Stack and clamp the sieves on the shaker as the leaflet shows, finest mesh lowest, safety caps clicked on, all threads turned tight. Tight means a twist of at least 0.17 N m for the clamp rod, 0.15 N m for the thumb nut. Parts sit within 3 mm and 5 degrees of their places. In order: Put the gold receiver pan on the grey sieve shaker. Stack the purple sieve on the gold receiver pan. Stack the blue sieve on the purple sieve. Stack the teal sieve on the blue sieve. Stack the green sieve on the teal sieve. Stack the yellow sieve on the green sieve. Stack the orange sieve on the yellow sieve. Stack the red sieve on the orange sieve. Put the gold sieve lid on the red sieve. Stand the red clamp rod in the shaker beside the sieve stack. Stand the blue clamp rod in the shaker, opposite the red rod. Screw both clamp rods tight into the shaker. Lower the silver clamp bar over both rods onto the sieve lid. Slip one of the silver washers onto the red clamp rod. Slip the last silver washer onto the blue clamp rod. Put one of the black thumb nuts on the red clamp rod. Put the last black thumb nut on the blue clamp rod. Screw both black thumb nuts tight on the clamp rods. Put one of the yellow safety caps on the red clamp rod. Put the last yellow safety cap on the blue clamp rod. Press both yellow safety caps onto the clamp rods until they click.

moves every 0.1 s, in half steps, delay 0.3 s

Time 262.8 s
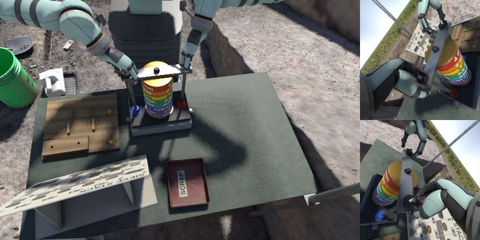C562 R466638358500600501591500458032t513516604i518557605m503563605e374594390 L513638373500600499537501593036t512484605i517433606m503437605e592594419

R463500526 L534498483i499495501
R464498498t500501500 L541498483
R479498472 L537498480
R477500460t499499500m499494499 L532498508t497496499
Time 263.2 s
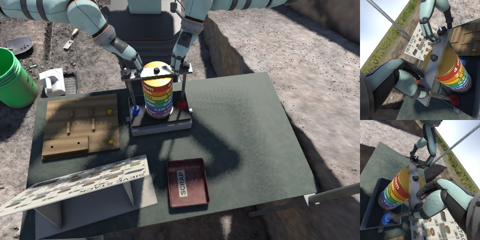C562 R467637367500600500591500458035t513516604i518562605m503563605e373593390 L507637370500600500538500592032t513484605i518441605m503437605e588595414

R475498461m499492498 L522498541
R503498466i498495500m500496499 L491496541t500499500
R536498478i498494500m500499500 L464496522
R535496505i499498500m500501500 L457498521i501503499
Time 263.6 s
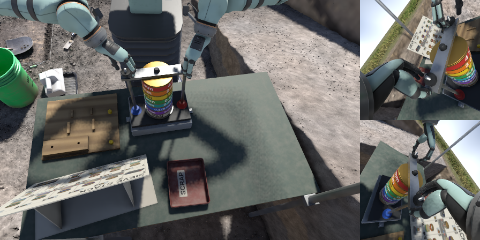C562 R462637363500600500591500459037t513517604i519567605m503565606e369594393 L516638369499600500538500593035t513485605i517438606m503438605e593594421

R516496532 L462496523
R516494543m500501500 L464496498i501505499
R521494543t504502500i501501500 L471496467m501505499
R493496540t507505500 L502496469i500500501
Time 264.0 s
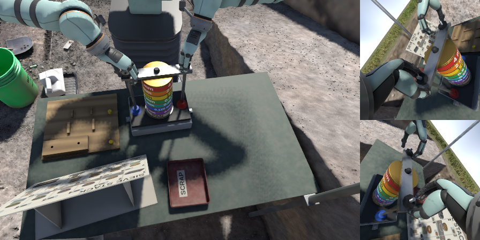C562 R466638358500600501591500458034t512516604i517562605m503562605e374594390 L511638374500600499538501593037t513484604i517434606m503435606e592594419

R462498529 L532498484i500499500
R465498500t501502500 L541498485t499500500i500499500
R481498471t499500500 L537498480t496498500
R478500457m500493499 L532498508t495496499m500499500
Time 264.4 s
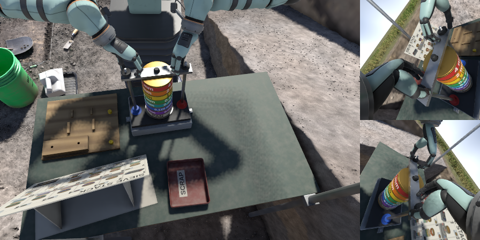C562 R467637367500600500591500458035t512515604i518563605m503562605e373593390 L507638370500600500538500592034t514484605i518438605m504438605e588596414

R474500459m499492499 L522500541t498497499
R500498463i498496500m500493499 L492496538t500499500
R534498477i498494500m500499500 L463496520
R535498505i499498500m500501500 L455496521
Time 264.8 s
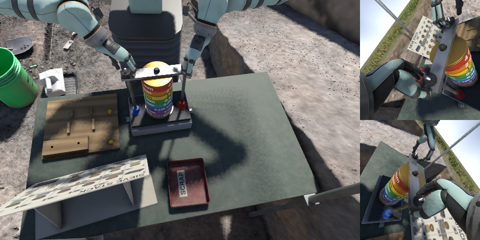C562 R462637364501600500591500459038t513516604i520566605m504566606e369594393 L516638369499600500538500593035t513485605i518437605m504438605e593594421

R518496533 L459496526i501505500
R517494545e507488497 L464496498i500505500m500503500
R519494544t505502500m500501500 L471496467
R493496540t509505500 L502496469i500501500
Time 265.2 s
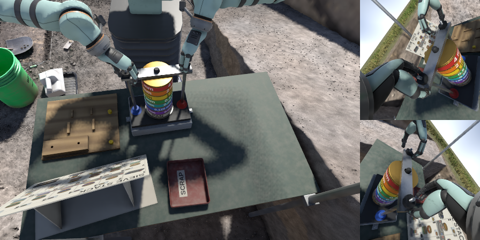C562 R466638358500600501591500458034t512515604i517562605m504561605e374594390 L512638374500600499538501593037t512484605i518434605m503435605e592594419

R462498529t506506500 L533498486i500499500
R465498500t501502500 L541498485
R481498471t499500500m500498500 L539498479t495499499m500499500
R478500457m499493499 L533498506t494496499
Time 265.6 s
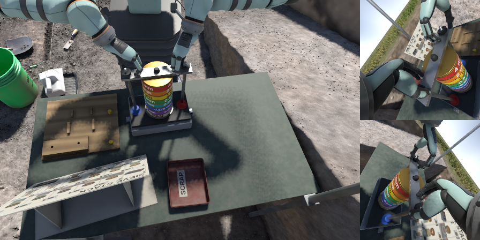C562 R467638367500600500591500458035t512515604i517562605m503562605e373592391 L507638370500600500538500592033t514484605i518439605m503438605e588596414

R473500457m499492499 L521500539
R500498463m499493499 L490496539t500499500
R534498477i499494499m500499500 L464496522t501500500
R535498505i500498500m500501500 L456496523
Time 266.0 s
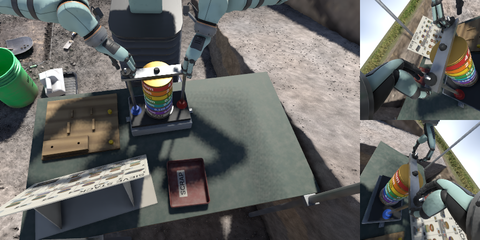C562 R462637364501600500591500459038t513516604i519566606m504566606e369593393 L516638369499600500538500593035t513484604i518437605m503437605e593594421

R517496534 L461496525i501505499
R517494545i500501500 L464496498i501505499
R521494543m500501500 L469496468m501506499e470522460
R493496540t509505501 L502496469i500500501
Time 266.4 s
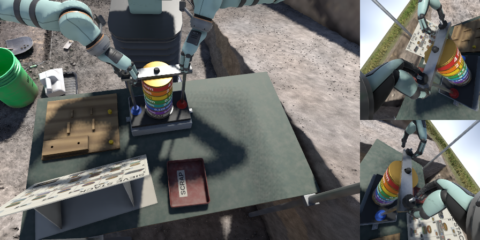C562 R466638358500600501591500458034t512516604i517562605m503561605e374593390 L512638374500600499538501593037t512484604i517434606m503435606e592594419

R462498527t506506500 L532498484m500501500
R465496500t501502500 L541498485i500499500
R481498471t499500500 L540498481t493499500
R478500457m499492499 L534498508t493496500
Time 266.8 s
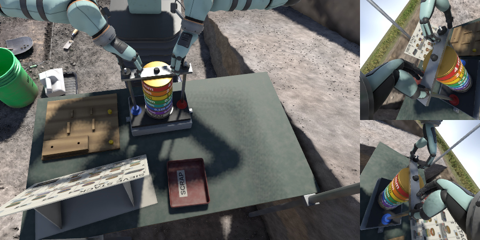C562 R467638367500600500591500458036t512515604i517563605m503563605e373592391 L507638370500600500538500592034t514484604i518438605m503437605e588597414

R470500460t499501500m499498499 L523498538t497497500i500501500
R481500482t500508499i499492499m500499499 L499498533t500499500i500501500
R505498507t501516497i499485498m500499499 L477496512i500499500
R520496516t502523493i500481496m500494498 L470496500i500501500m500501500
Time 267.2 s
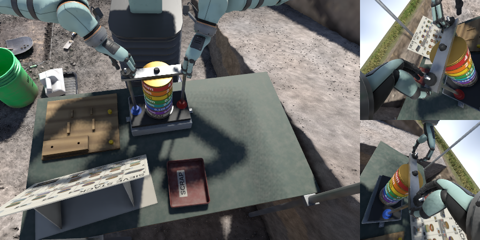C562 R462637364501600500591500459038t513517605i519567605m504566606e369593393 L516638369499600500538501593035t512484604i518437605m503438605e593595421

R521496519t502519493i500482496 L470496500
R512496519i501484496m500496499 L480494504t501495500i501500500m500505500
R509496516t506522489i500480493m500495499 Lm500505500
Ri500479493 Lt500495500m500505500
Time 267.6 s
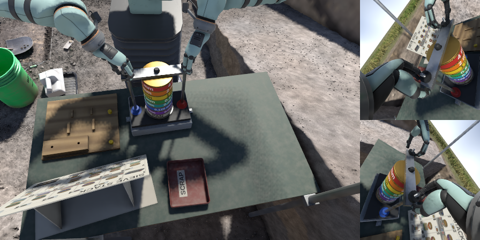C562 R462638361500600500591500458020t514530602i516561605m504563604e370592392 L514638372500600500538500593034t512483604i517437605m503438605e593595420

Rt508525488i500474492m500492499 L504498505t501500500
Ri501474491m500494499 Lt501491498i500507499m500502499
Rt509526487i502473491m500495499 Lt502477492i499516496m500507497
Rt510528486 Lt503467485i499522493m500511495
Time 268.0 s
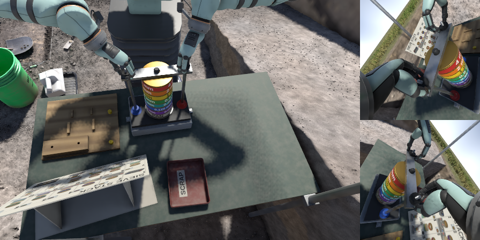C562 R463638362500600500591500458015t509531601i516560605m504557603e371592392 L511638372500600500538500593028t513480605i518437605m503443605e591595418

Lt503468486
R506496515500506500500t508523489i498475491 L503494503500508500500t503468485i499519493m501513495
R506496515500522500500t509517493i496478493m500500501 L503494503500524500500
R506496515501534502500t510512496i496482495m500502501 L503496503498534501500
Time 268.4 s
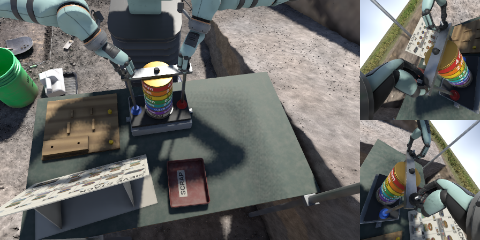C562 R463638362500600500591499458012t507532602i519559606m504552602e371592392 L511638372500600500538500592021t514477604i518443604m503444605e591596418

R505496513501538502500t510507498i496485496m500503501 L503496503498538501500t501468485
R505496511500538500500t510504500i498488497m500504501 L503496503500540500500
R505496511500538500500t511501501i499491498m500504501 L501494502500540500500t497469485
R505496511500530500500t511500501m500504501 L502494504498530501500
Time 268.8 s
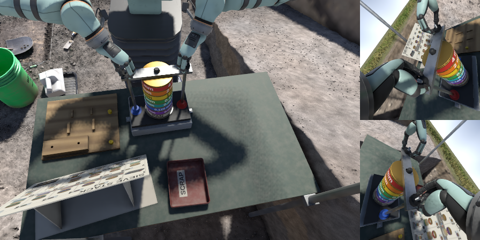C562 R463638362500600500583500444009t503534601i519559606m504552603e372591392 L511638372500600500552500586020t516476604i517443604m503444605e593596421

Rt511501501m500502501 L502496504498514501500
Rt511505499i499490497m500499500
Rt512509497i499487496m500498499 L502494504500502500500t494469486
Rt512510497i499486496m500497499
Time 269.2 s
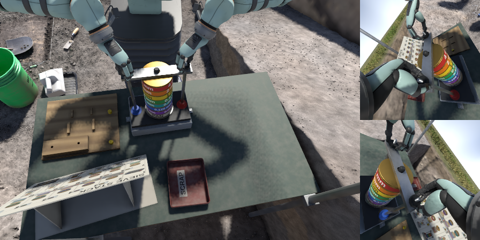C562 R464638362500600499565499424013t502532601i518558606m504557604e374588390 L511638372500600500573500569019t518476604i517443604m503445605e594597423

Rt512511496i499485495
R505496511500510500500t512514495i499483494m500497499 L502496504500510500500t493469486m501511496
R505496511502524499500 L502496504500526500500
R507496510502534499500t512514495i499482494m500497499 L502496504498536501500t492470486i500518494m501510496
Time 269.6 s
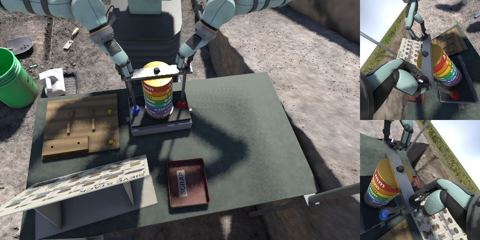C562 R463638362500600499564499424011t502533601i518557605m504556604e374588390 L511638372500600500574500567020t518476604i517443604m503445605e594597423

R507496510501540502500t512513496i499482495m500498500 L501496502498540501500t492471487
R507496510501540502500t512509498i499484496 L501496502500540500500
R505496511500538500500t511502501i498487497m500501501 L501496502500540500500t491472488i501518494
R505496511500538500500t511497502i498490497m500503501 L501496502500540500500t490473488i501517494
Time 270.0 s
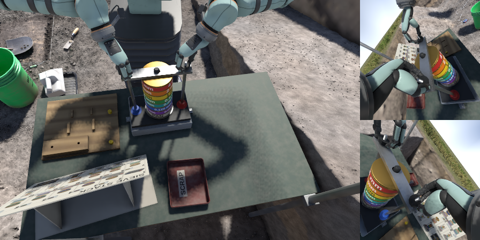C562 R463638362501600500552499414006t502536600i519556605m504553603e377587389 L511638372500600500583500555020t517476604i517443604m503445605e594598423

R507498510501540502500t511494504i498493498m500504501 L501496502500542500500
R507498512501540502500t511491504i499494498 L503496501498542501500t489473488i499516495m501509496
R507498512500538500500t511490505i499496499m500503501 L501496502498540501500
R509498511500538500500t511488505 L501496502500540500500
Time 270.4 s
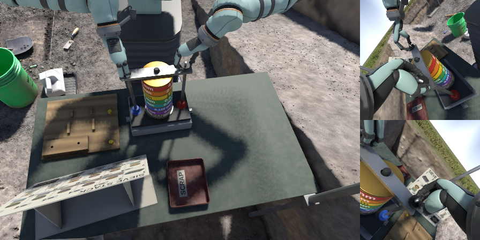C562 R463638362501600500524499403000t502541598i519555606m504553603e383582387 L511638371500600500596500529020t517476604i518443604m503445605e593600420

R509498511501540502500t511487506i499497499 L501496502500542500500t488471487i500517494m501510496
R509498511501532502500 L503496501498534501500
Rt511486506m500501500 L503496501498518501500
R511498511500504500500 L501496502
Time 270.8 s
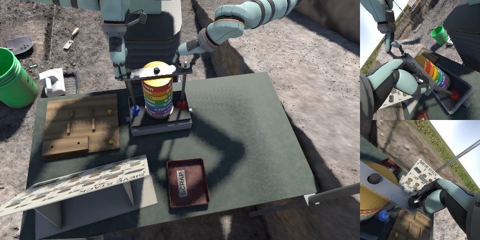C562 R463637362501600499495499400002t502542598i518555606m504557605e392576385 L512638371500600500600500500020t518476604i517443605m503445605e590603417

Ri500498499
Ri500498500 Lt486473487
Rt505485506i500499500m500501501 L501496502500504500500t494486496i500509498m501505498
Rt508480507i500503500m500503501 Lt500499500i500500501m500500501
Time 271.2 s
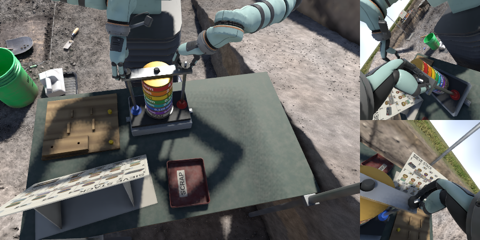C562 R463637362500600499481499402002t502542598i518555606m504558605e396573385 L512638371500600500599500486019t519476604i518443605m503446605e588604414

Rt510474507i500507500m500506501 Lt499501500i500499500m500499500
Rt510472507i500509500m500506500 Lt498501500i500499500m500498500
Rt512469507 Lt497502500i500498500m500497500
Rt514465506 Lt497502500i500497500m500497500
Rt516461505 Lt494508500i500493500m500492500
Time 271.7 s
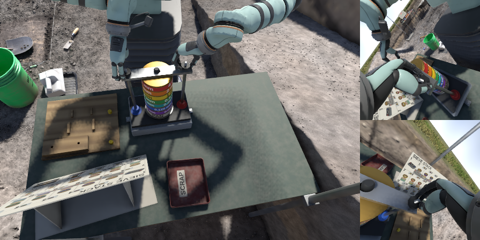C562 R463637362500600499481499402004t502541598i518557606m503560606e396573385 L511638371500600500599500486021t522477604i518441605m503445605e588604414

Rt518458504 Lt491509500
R513504516502500499500t519456503 Lt492507500i500498500m501495500
R514508512t522461499 Lt496502500
R504498500500482500500t502502500 L505498502500480500500t499499500
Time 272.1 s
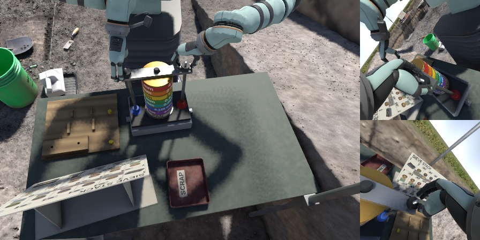C562 R463637362500600499481499402018t503535599i518565606m503565605e396572385 L511638371500600500599500485030t520482604i518438605m503441605e588604414

R497498499500446500500t493517502 L497498499500444500500
R494500500500420500500t492520502 L494496500500420500500
R492498501499412498500t495512500 L493496503500414500500
R494496502499412498500 L497496503500414500500
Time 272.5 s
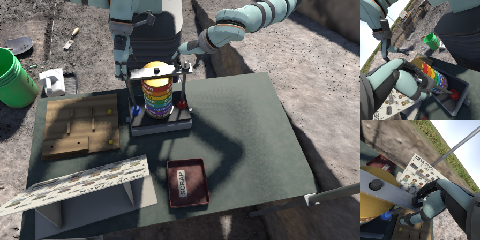C562 R465637364500600500487500401059t522493603i518565606m503565605e395574385 L513638372499600500600501491039t513487604i518435605m503436605e588604415

R499496503500412500500 L502496504500412500500e507480510
R501496502500410500500 L501498502500412500500
R500496500499410498500 L500498500500412500500
R497496499498432496500i499498500m500499500 L498496501498430501500t500497500i499502500m500501500
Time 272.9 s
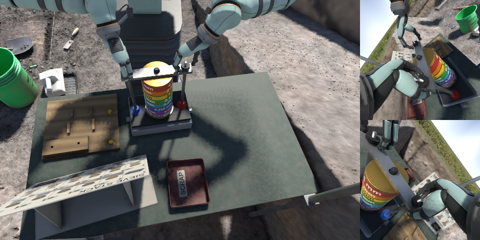C562 R464638364500600500547500412040t513513605i518565606m503565605e379586388 L512638371500600500586500551039t513486604i518435605m503436605e594598422

R494496500501468497500t500508499i499494499m500497499 L497496503499466503500t501489498i499507499m500503499
R494498502t500501500i500497500m500497500 L498496505t500498500i500501500m500501500
R495498504t500505499i500496499m500497499 L499496509t500490498i500507499m500504499
R495496504t501515497i500489498m500494499 Lt499503501i500499501m500501501
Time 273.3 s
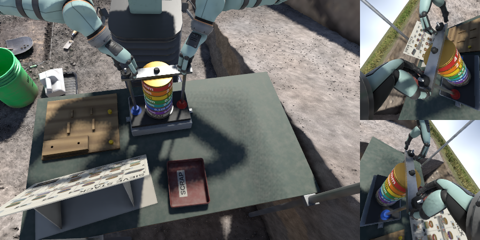C562 R464638363500600499589500455039t513514604i518565606m503565605e372592391 L512638371500600500541500591038t513486604i518436605m503436605e592595419

Rt502523493i499483495m500492497
R496498502t499496501i500501500m500501501 L497498503t500505501
Rt499499501i500497500m500500501 Lt500498500m500503500
Rt501514496i500488497m500495499 Lt500495500m500506500
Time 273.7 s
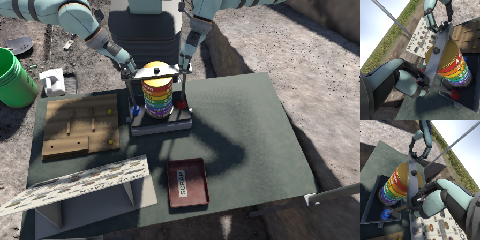C562 R463638363500600500591500459027t513521603i518561605m503561605e371592392 L512638372499600500538501593027t513478604i518438605m504439605e591594419

Rt503528489i499478493m500489496
Rt503529487i499476492m500488496 Lt500496500m500500499
Rt503529487i499475492m501488496 Lt500497499i500505499m500503499
Lt501485496i500513497m500507498
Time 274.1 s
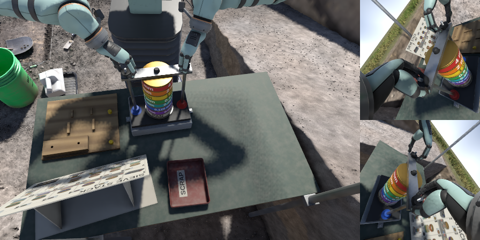C562 R463638363500600500591500459024t513525603i518561605m503560605e371592392 L512638372499600500538501593029t513480604i517437606m503440606e591594419

Rt504529486 Lt503477491i500519494m500511496
Lt503474490i499520494m501511496
R498496505498502501500 L498496505499502498500t503472487i499521493m501510496
R498496505498516501500 L497496503499516498500t503469485i499523492m501511496
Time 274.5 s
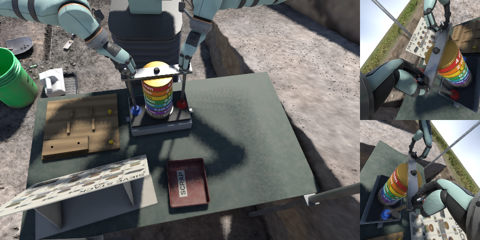C562 R463638363500600500591500459021t512526603i520559605m504558605e371592392 L512638372499600500538500593023t513476604i518439605m503442605e591594419

R498498505500532500500 L497496503500532500500
R498498505500538500500 L499496503500540500500
R498496505500540500500t508529486i496477491 L497496503500540500500i501524492
R497496503500540500500 L495496504500540500500t498471486i501525491
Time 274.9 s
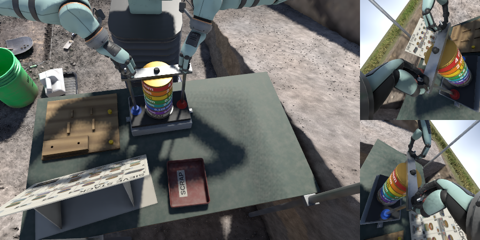C562 R463638363500600500589500454021t511526603i521559605m504559605e371592392 L512638372500600500542500591021t514475604i517440605m503444605e592595419

R497498503500540500500t512529486i496478492 L495496504500542500500
R494498502500540500500 L495496504500542500500t494471486
R494496502500540500500 L497496503500540500500
R494496502498540501500t511530486m499485495 L497496503500540500500
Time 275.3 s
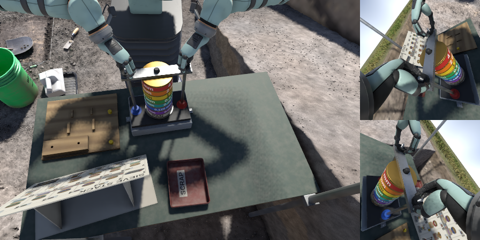C562 R464638364500600500572500430021t509526603i520557605m504560605e373589391 L512638372500600500566500575020t519474603i516439605m503445605e594595422

R494498502498540501500 L497496503500542500500t490472487i503526491
R494496502500542500500t512530485i496480492 L494496507500542500500
R494496502500542500500t514529485m501487495 L494496507500542500500t494474487m501507497
R494496502501542502500t514528486i496481492 L495496509500542500500t493475488i499523492m501506497
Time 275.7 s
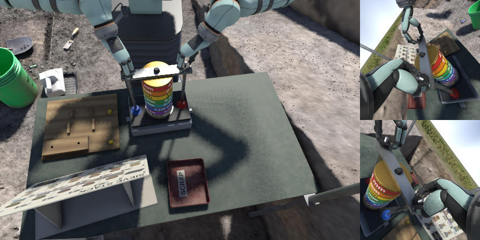C562 R465638364501600500549500413020t509526603i520556605m504561605e378586389 L513638371500600499585500553018t518473603i514439605m503445605e594597422

R493496503501542502500 L493496509500542500500t493477489i499522493m501504498
R493496503498542501500t515528487i497482493m501488496 L493494509502544499500t492478490
R493496503498540501500 L494494511502542499500t505480491m501504498
R491496504501526502500t515530485i497482493 L493494514500526500500t507482492
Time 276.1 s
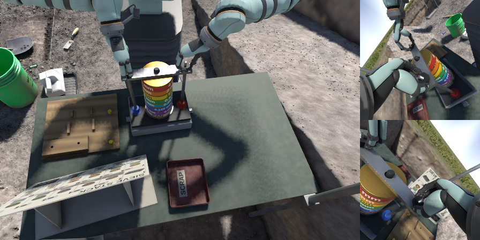C562 R465638364501600500522500402020t508526603i520556605m503560605e385581386 L513638371500600499597501526018t516473603i517438606m503448604e593599420

R491496504501512502500 Lt509487495i501521494m500502499
L497494519t508489495i501519494m500500499
Rt516530485 Lt508490496i501518495m500499500
Rt512523491i498486495m501490497 Lt508491496i501517495
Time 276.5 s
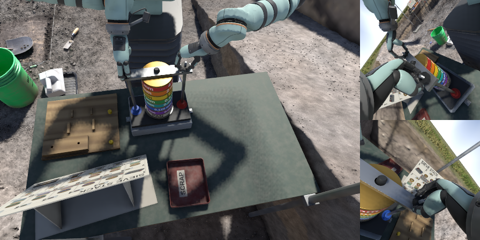C562 R466638364501600500498500400020t509525603i520555605m503560605e392576385 L513638369499600500600501502007t507465600i516439605m504451602e590602416

Rt505508498i499495499m500497499 Lt507498499i501512497m500496501
Rt500499500i499501500m500501500 Lt506511503i501503499m500489502
Rt500499500i499502500 Lt505519504i501496500m500485503
Rt500499500i499502500m500502500 Lt506520503i502495500m500486502
Rt500498500i499501500m500503500 Lt504514501m500491501
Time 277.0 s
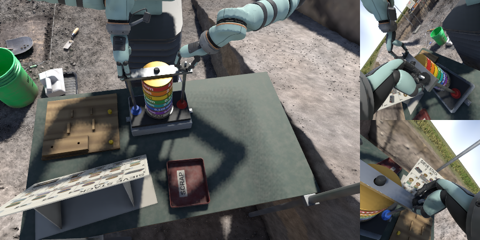C562 R465638364500600500497500400021t509525603i521555605m503560605e392576385 L512638370499600500600501501010t506467601i515439605m503450603e590602416

R499498503500500500500t501493500i499503500m500506500 L498498501500502500500t502506500i502498500m500497500
R498500501t502491501i498504500m500506500 Lt501501500i501500500
Rt503493501i498505500m500503500 Lm500501500
Ri498503500m500499500
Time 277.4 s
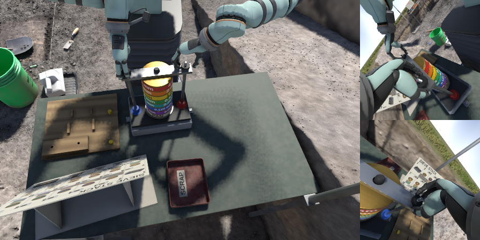C562 R465637364500600500496500400027t508523603i521562606m503562605e393576385 L512637372499600500600501500040t512486604i517434605m503434605e590602417

R499496503500494500500t502499500i499499500
R499496503500462500500 L499496503
R499498503500430500500
R496498502500414500500
